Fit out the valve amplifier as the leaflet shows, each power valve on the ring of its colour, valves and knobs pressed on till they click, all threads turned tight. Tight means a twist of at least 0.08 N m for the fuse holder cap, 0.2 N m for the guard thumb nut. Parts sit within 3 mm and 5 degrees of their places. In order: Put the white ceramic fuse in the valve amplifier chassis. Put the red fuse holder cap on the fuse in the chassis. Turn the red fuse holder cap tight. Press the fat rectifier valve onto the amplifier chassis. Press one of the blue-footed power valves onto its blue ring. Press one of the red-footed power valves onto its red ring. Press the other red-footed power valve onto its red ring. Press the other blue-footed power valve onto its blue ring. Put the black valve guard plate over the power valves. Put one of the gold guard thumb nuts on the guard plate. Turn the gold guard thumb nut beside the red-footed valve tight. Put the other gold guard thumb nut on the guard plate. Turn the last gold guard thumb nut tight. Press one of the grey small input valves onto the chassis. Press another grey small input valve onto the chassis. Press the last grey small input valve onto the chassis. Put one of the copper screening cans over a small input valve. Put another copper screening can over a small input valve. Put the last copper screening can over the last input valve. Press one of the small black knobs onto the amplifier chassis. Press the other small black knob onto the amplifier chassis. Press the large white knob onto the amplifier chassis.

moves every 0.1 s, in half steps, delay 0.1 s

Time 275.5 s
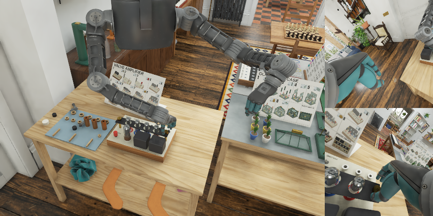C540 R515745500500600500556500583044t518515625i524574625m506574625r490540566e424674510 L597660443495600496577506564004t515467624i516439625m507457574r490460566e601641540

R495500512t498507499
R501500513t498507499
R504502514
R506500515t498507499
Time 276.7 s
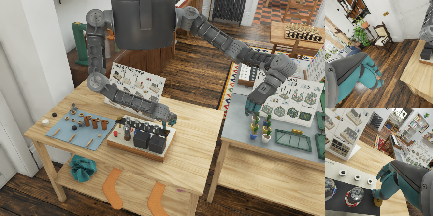C540 R516745507500600500557500582033t518526624i524574625m506574625r490540566e424676511 L597660443495600497577506564004t515467624i516439625m507457574r490460566e601641540

R513500490t493495500
R511500487t494492501
R509500483t495490501
R506500483t496489501
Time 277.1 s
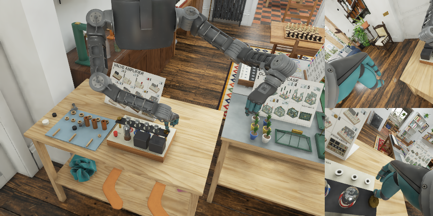C540 R519745506500600500556500583031t514528623i524574625m506574625r490540566e427675511 L597660443495600497577506564004t515467624i516439625m507457574r490460566e601641540

R503500482t497488501
R499502482t499487501
R493502481t501487501
R492502482t503487501
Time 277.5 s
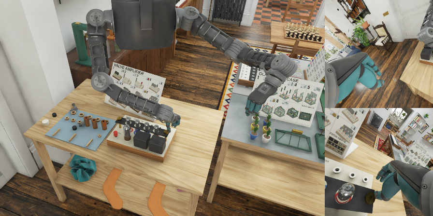C540 R521744504500600500556500583036t510524623i524574625m506574625r490540566e429674511 L597660443495600497577506564004t515467624i516439625m507457574r490460566e601641540

R491502485t505489501
Rt506491501
Rt507493501
Rt507496501
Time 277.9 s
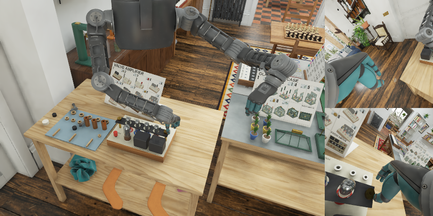C540 R520744501500600500556500583044t510515624i524574625m506574625r490540566e429674510 L597660443495600496577506564004t515467624i516439625m507457574r490460566e601641540

R494504497t508498501
Rt509499501
R491502496t509500501
R487504494t509500501
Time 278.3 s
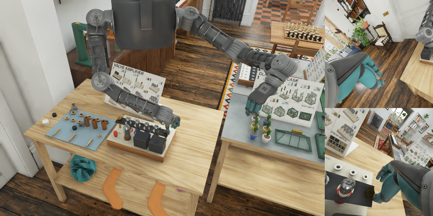C540 R520744501500600500556500583045t511515625i524574625m506574625r490540566e429674510 L597660443495600496577506564004t515467624i516439625m507457574r490460566e601641540

R483504494t510501500
R482504492
R481504495t511500500
R478504499e483498494
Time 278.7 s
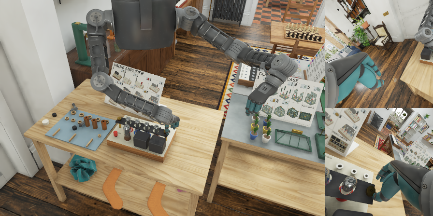C540 R519744500501600500556500583041t512518625i524574625m506574625r490540566e428674510 L597660443495600496577506564004t515467624i516439625m507457574r490460566e601641540

R477504504t511500500
R478504506t512500500
R485502509t508504500
R493500509t503505500
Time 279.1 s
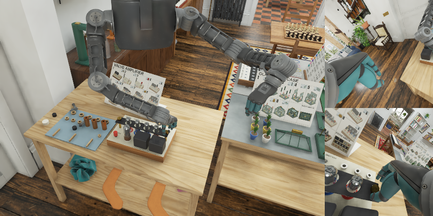C540 R515745500500600500556500583045t521515625i524574625m506574625r490540566e425674509 L597660443495600496577506564004t515467624i516439625m507457574r490460566e601641540

R493500509t500504500
R493500511t498504499
R495500512t496504499
R499500510t494501500
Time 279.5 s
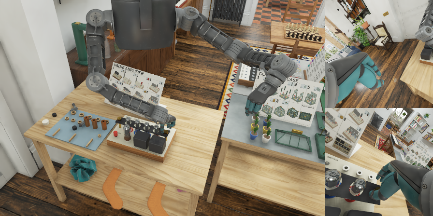C540 R514745502500600500556500583040t523519625i524574625m506574625r490540566e423674510 L597660443495600496577506564004t515467624i516439625m507457574r490460566e601641540

R502500511t493500500
R504500511t494500500
R506500510t494502499
R510500508
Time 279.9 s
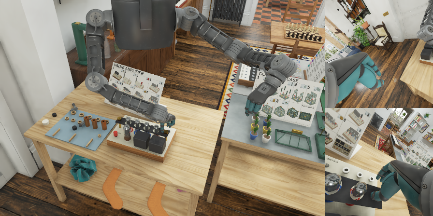C540 R514745504500600500556500583042t518517625i524574625m506574625r490540566e422675510 L597660443495600496577506564004t515467624i516439625m507457574r490460566e601641540

R514500508t495505499
R517500509t495507499
R518498508t494509499
R519498505t493511499
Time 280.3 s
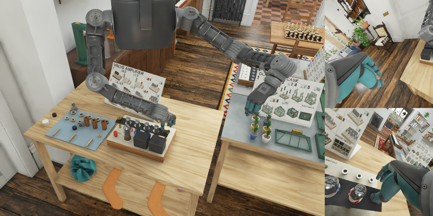C540 R515745505499600500557501582047t518513624i524574625m506574625r490540566e423675511 L597660443495600496577506564004t515467624i516439625m507457574r490460566e601641540

R523498503t492513499
R505500501500500500500t491515499
R502498503501498497500t489518498
R505500504501498497500t489518497
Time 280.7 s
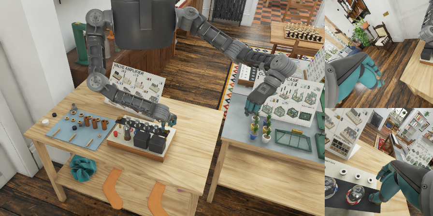C540 R515745505498600500558501582048t519512625i524574625m506574625r490540566e423675511 L597660443495600496577506564004t515467624i516439625m507457574r490460566e601641540

Rt490517497
Rt491518497
hold
Rt490517496i500501500m500501500
R506494506t490518496
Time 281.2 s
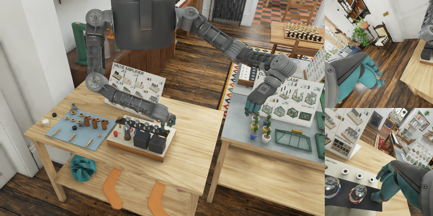C540 R514745505498600499558502582044t516515625i524574625m506574625r490540566e422675511 L597660443495600496577506564004t515467624i516439625m507457574r490460566e601641540

R495490503i500501500m500501500
R494478497
R495468487
R499474470499498498500t497499500
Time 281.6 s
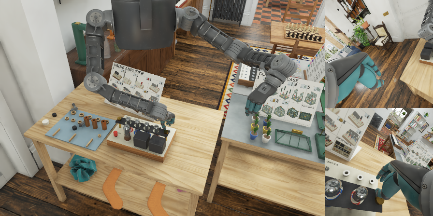C540 R513742505499600500557500582028t508533621i524575625m506576625r490540566e420675510 L597660443495600497577506564004t515467624i516439625m507457574r490460566e601641540

R501492455t505489503
R503510459t507486503
R503522477t506489502
R500524496t503494501
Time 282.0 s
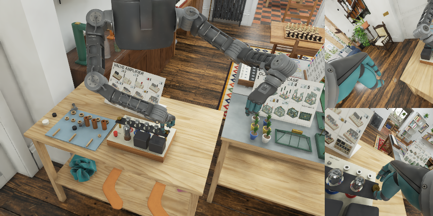C540 R513741498500600500556500583039t513522624i524575625m506576625r490540566e422673508 L597660443495600496577506564004t515467624i516439625m507457574r490460566e601641540

hold
Rt501499500
hold
Rt501502500i500499500m500499500
R501502497t500505500i500495500m500495500
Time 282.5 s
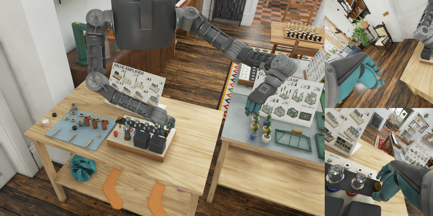C540 R513744498500600500556500583042t515518624i524575625m506576625r490540566e423674509 L597660443495600496577506564004t515467624i516439625m507457574r490460566e601641540

R502506496t500505500m500495500
R502506496500498500500t500505500i500496500m500495500
Rt500504500i500496500m500495500
Rt500504500i500496500m500495500
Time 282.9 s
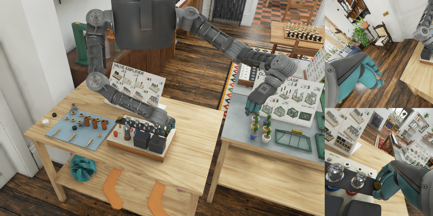C540 R513745497500600500556500583032t515523624i524571625m506570625r490540566e424674509 L597660443495600496577506564004t515467624i516439625m507457574r490460566e601641540

Rt500504500i500496500m500495500
Rt500505500i500495500m500495500
Rt500502500i500496500m500495500
Rt500499500i500495500m500499500
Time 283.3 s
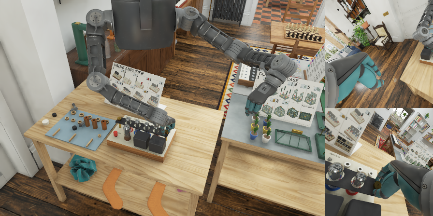C540 R513745497500600499556500583022t515527625i524565625m506564626r490540566e424674509 L597660443495600496577506564004t515467624i516439625m507457574r490460566e601641540

Rt500508498i500497499m500496498
Rt502521494i499493498m499491496r500501498
Rt503532488i498488495m499486493r500500497
Rt504533487i497485495m499484493r500500497
Rr500500497
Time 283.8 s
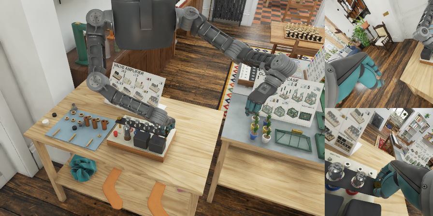C540 R513745497500600499556501583018t515530624i524563625m506563625r490541564e424674509 L597660443495600496577506564004t515467624i516439625m507457574r490460566e601641540

Ri498485495r500500497
R501500502500512500500r500500497
R500500500500528500500i498485494r500501497
R500500500500538500500
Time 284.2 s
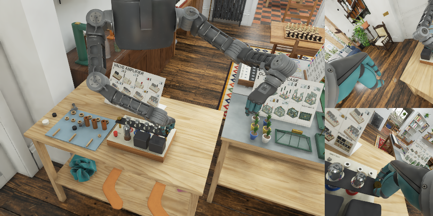C540 R513745497500600499558501581018t515530624i524562625m506562625r490540560e423674509 L597660443495600496577506564004t515467624i516439625m507457574r490460566e601641540

R500500500500540500500t505532486r500501497
R502500499499542498500t504528489i497489496m499485493
R502500499499542498500t505530488i497488496m499483493r500501498
R502500499499542498500t506532487m499482492e467506510
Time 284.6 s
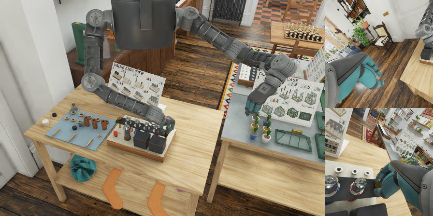C540 R513745497500600500578500562017t513530624i524561624m506563626r490542557e416677512 L597660443495600496577506564004t515467624i516439625m507457574r490460566e601641540

R502500496500542500500t508532487r500501499
R501500495500542500500
R501500495500542500500
R502500496497536499500t511531486m500481491
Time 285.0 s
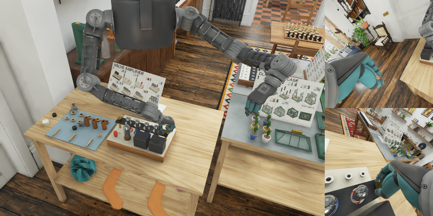C540 R513745498500600500593500537016t510531624i524560624m505564626r490543555e409678515 L597660443495600497577506564004t515467624i516439625m507457574r490460566e601640540

R502500496497526499500
R501500495500518500500t514531487
R502500496500514500500
R502500496498514501500
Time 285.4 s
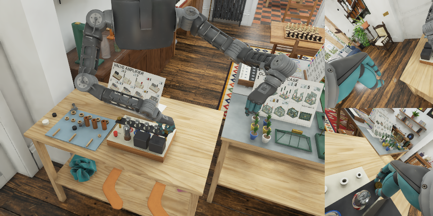C540 R513745498500600500598500518016t509531623i524560625m507564626r490543555e406680518 L597660443495600497577506564004t515467624i516439625m507457574r490460566e601640540

R502500496498516501500t515532486i497488495
R501500495500512500500
R501500495500506500500
Rt516532486
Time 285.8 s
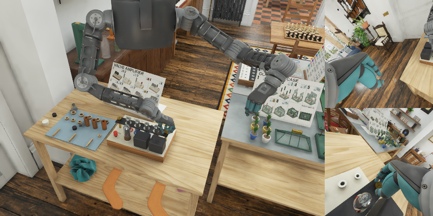C540 R513745498500600500600500509016t510531624i525560624m507564626r490543555e405681519 L597660443495600497577506564004t515467624i516439625m507457574r490460566e601640540

hold
R502500499500500500500
hold
hold
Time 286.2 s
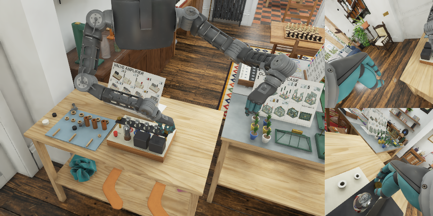C540 R513745497501600500600499509016t512531624i525560624m507564626r490543555e405681519 L597660443495600497577506564004t515467624i516439625m507457574r490460566e601640540

Rt515532486
hold
R500500500500500500500
hold
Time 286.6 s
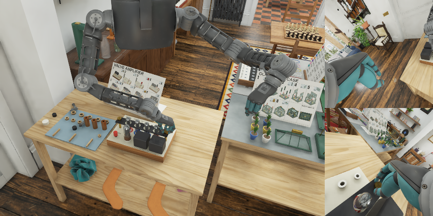C540 R513745497501600500600499509016t514530624i525560624m507564626r490543555e405681519 L597660443495600496577506564004t515467624i516439625m507457574r490460566e601640540

hold
hold
hold
Rt508525490i497490496m499485493
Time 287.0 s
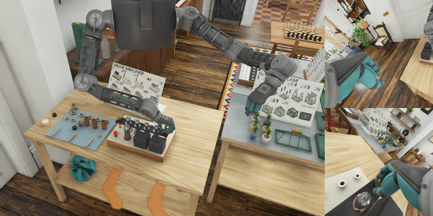C540 R513745497501600500600499510017t517530624i525561625m507563626r490543555e405681519 L597660443495600496577506564004t515467624i516439625m507457574r490460566e601640540

Rt503509498i499496499m499495498
Rt500499500i500501500m500501500
Rt500497500i500503500m500503500
Rt501496500i500505500m501505500
R500500500t500490499i500512500m500510499r500498505
Rt499492500i499510501m500507500r500499505
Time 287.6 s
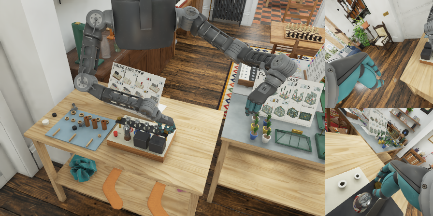C540 R513745497501600500600499509026t516526624i525565625m507568626r490543555e405681519 L597660443495600496577506564004t515467624i516439625m507457574r490460566e601640540

Rt499496500i499505501m500503500r500499505
R500500500500498500500r500499506
R501500497498478501500t500501500
R501500497498454501500r500499504
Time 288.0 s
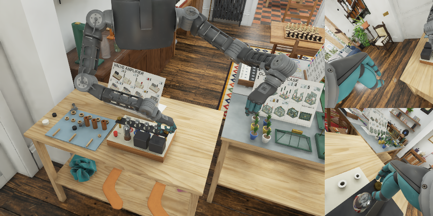C540 R513745498501600500599499511038t515520624i524573626m507573626r490541564e405681519 L597660443495600497577506564004t515467624i516439625m507457574r490460566e601640540

R500500496498442501500
R499500498501438502500
R500500500501438502500
R501500502500438500500i500500499
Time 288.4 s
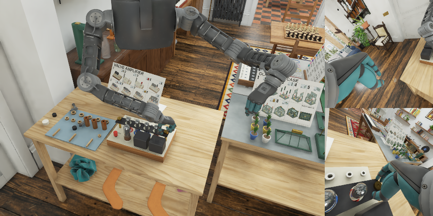C540 R513745497500600499586501551038t515520624i524573626m507573626r490540566e411677513 L597660443495600496577506564004t515467624i516439625m507457574r490460566e601640540

R501500502500438500500
R500500500500442500500
R502500499500464500500
R500500500500486500500i500500501
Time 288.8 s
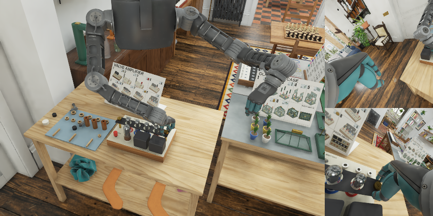C540 R513745497501600499558500581038t515520624i524573625m507573626r490540566e422674509 L597660443495600496577506564004t515467624i516439625m507457574r490460566e601640540

hold
hold
Rt500505500i500494500m500494500
Ri500493500
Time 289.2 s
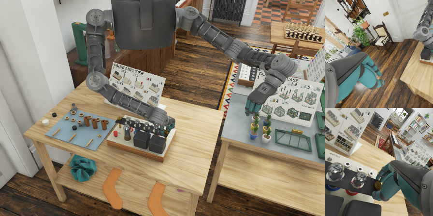C540 R513745497501600499556500583037t515520624i524573626m507573626r490540566e423673509 L597660443495600496577506564004t515467624i516439625m507457574r490460566e601640540

Ri500493500m500494500
Rt499504500i500500499m500494500
Rm500494499
Rt500504500i500503500m500494500
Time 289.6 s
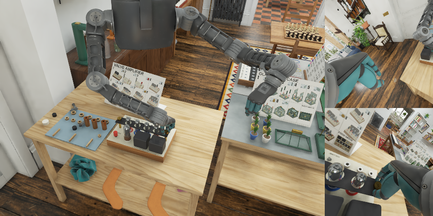C540 R513745497501600499556500583024t515526624i524566625m507565626r490540566e423673509 L597660443495600496577506564004t515467624i516439625m507457574r490460566e601640540

Rt500504500m500499499
Rt501505499i499498500m499497499
Rt502517495i499492498m499491496r500501498
Rt503526490i498487496m499485493r500500497
Rt501518494i499493498m500489495r500500497
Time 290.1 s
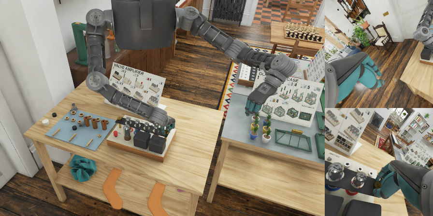C540 R513745497501600499556501583020t515529624i523565625m506563626r490540566e423673509 L597660443495600496577506564004t515467624i516439625m507457574r490460566e601640540

Rt501519494i499493498m500488495r500500497
Rt501520493i499492498m500487495r500500497
Rr500500497
Rt502524491i499491497m499486494r500500497
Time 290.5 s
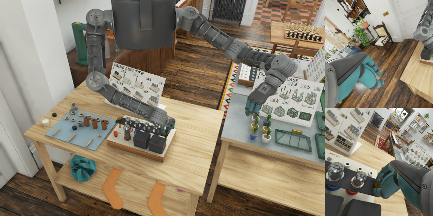C540 R513745497501600499556501583018t515530624i523564624m507563625r490540561e423673509 L597660443495600496577506564004t515467624i516439625m507457574r490460566e601640540

R499500503500502500500t503529489i498489497m499484493r500501497
R499500503500516500500t503530488i498488496m499483492
R498500501500532500500r500501498
R498500501500540500500t503530487r500501498
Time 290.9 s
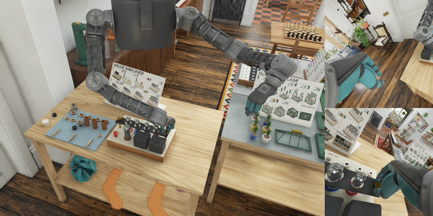C540 R513745497501600499560501580018t515530624i523564625m507562625r490541558e422673509 L597660443495600496577506564004t515467624i516439625m507457574r490460566e601640540

R500500500500542500500
R500500500500542500500
R500500500502542499500t508530488r500501500
R500500500502542499500
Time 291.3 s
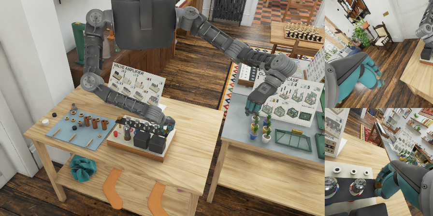C540 R513745497500600499580501560017t510531623i523562624m508563625r490542556e415676512 L597660443495600496577506564004t515467624i516439625m507457574r490460566e601640540

R500500500500542500500t511530488m497482492
R500500500498542501500
R500500500500540500500t515530488i498491497e475506513
R501500497499532498500
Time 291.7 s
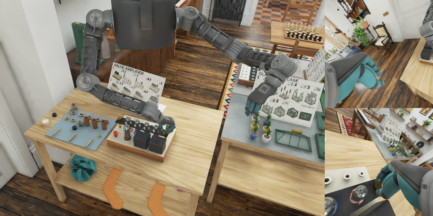C540 R513745497500600499594500533016t507531623i523561624m506563625r490543556e409678515 L597660443495600496577506564004t515467624i516439625m507457574r490460566e601640540

R499500503500522500500t516529488i498489496m500485493
R500500504500516500500
R500500504500514500500t517528488i497487496m500486493
R500500504500514500500
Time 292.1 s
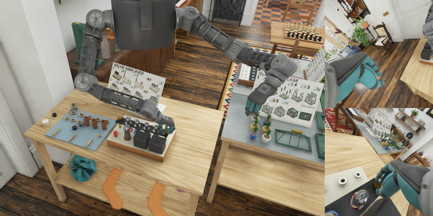C540 R513745496500600499599500516014t508533623i524563624m505560625r490543556e406679517 L597660443495600496577506564004t515467624i516439625m507457574r490460566e601640540

R500500504500514500500
Rt518529487i497487495
hold
R501500509i497484494m500490495
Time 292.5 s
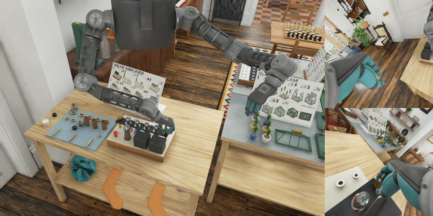C540 R513745496501600499600499508013t510533623i524564625m505557624r490543556e405680519 L597660443495600496577506564004t515467624i516439625m507457574r490460566e601640540

Rm500493497
R500502504500500500500t514527488i498482493m501500500
hold
hold
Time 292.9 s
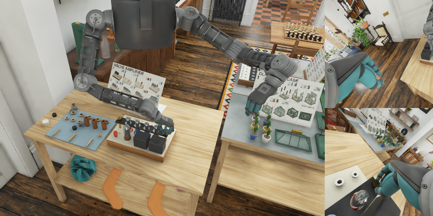C540 R513745495501600498600499507009t514535623i523566625m505551621r490543556e405680518 L597660443495600496577506564004t515467624i516439625m507457574r490460566e601640540

hold
Rt511525488i496480493
R501500502500500500500
hold
hold
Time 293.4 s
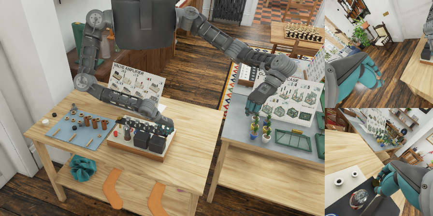C540 R513745494501600498600499507008t515536623i522566625m506552621r490543556e404680518 L597660443495600496577506564004t515467624i516439625m507457574r490460566e601640540

Rt510523490i499481494m499496498
R501500502500500500500
hold
Rt509526489i497477492m500496499
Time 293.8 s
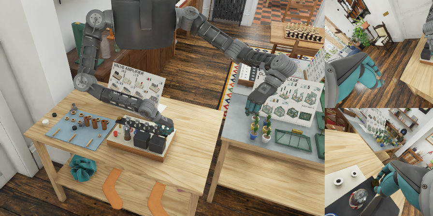C540 R513745494501600498600499507007t516536623i523567625m505549620r490543556e404680518 L597660443495600496577506564004t515467624i516439625m507457574r490460566e601640540

hold
Rt507522491i497480494
Rt503510497i499492498m500501500
Rt500499500i501501500m500503501
Rt501497500i501503500m500505501
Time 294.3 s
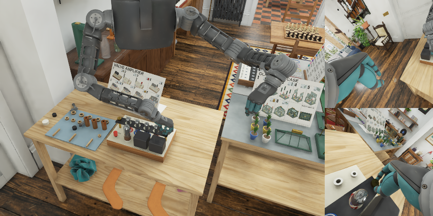C540 R513745494502600498600499507005t516535623i523567626m505545619r490543556e404680518 L597660443495600496577506564004t515467624i516439625m507457574r490460566e601640540

Rt501496500i500505500m500506501
Rt501488500i500511499m500518503r500499504
Rt501486500i500507499m500519504r500498506
Rt500490501i500501500m501516504r500498507
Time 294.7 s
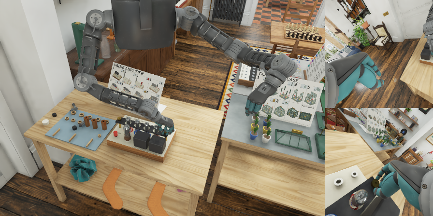C540 R513745495501600498600499507020t516529624i524573625m505555621r490543557e404680518 L597660443495600496577506564004t515467624i516439625m507457574r490460566e601640540

R499500498t499497501i500496501m501508503r500499505
Rm501504502r500499504
R499500498500498500500t499501500i500498500
R501500506502478503500m500501500r500500501
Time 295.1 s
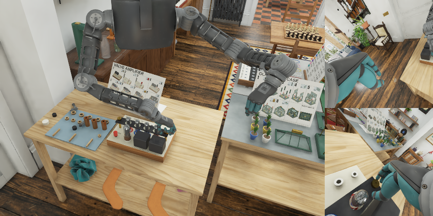C540 R513745495501600498600499507037t516520624i524573626m506571625r490540565e404680518 L597660443495600496577506564004t515467624i516439625m507457574r490460566e601640540

R503500517502456503500t499501500m500501500
R504500514503442501500
R501500509503438501500
R499500503500438500500
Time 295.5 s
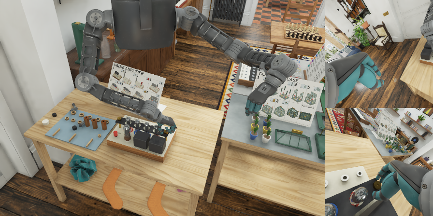C540 R513745497500600499594500533037t515521624i524573625m506572626r490540566e408677514 L597660443495600496577506564004t515467624i516439625m507457574r490460566e601640540

R501500502500438500500
R501500502501438502500
R500498500501440502500
R500498500500458500500
